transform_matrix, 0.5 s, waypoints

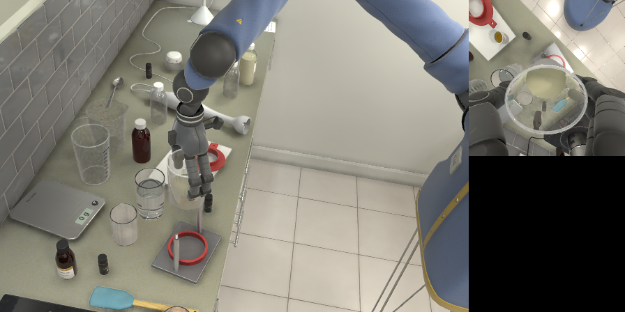R 759 25 1162, 0 0 -100, -62 78 0, 88, tips 0 -58 176, 15 52 178, -15 53 178. Base. Camera 559 893 2022, 8 -75 -66, -98 -18 8
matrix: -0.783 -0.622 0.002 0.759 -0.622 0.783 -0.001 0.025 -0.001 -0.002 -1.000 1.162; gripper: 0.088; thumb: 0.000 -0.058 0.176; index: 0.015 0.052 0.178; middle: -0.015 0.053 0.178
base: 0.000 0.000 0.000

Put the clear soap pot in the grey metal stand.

matrix: -0.720 -0.694 -0.003 0.746 -0.694 0.720 0.005 0.053 -0.001 0.006 -1.000 1.158; gripper: 0.073; thumb: 0.000 -0.047 0.176; index: 0.015 0.043 0.177; middle: -0.015 0.044 0.178
base: 0.000 0.001 0.001
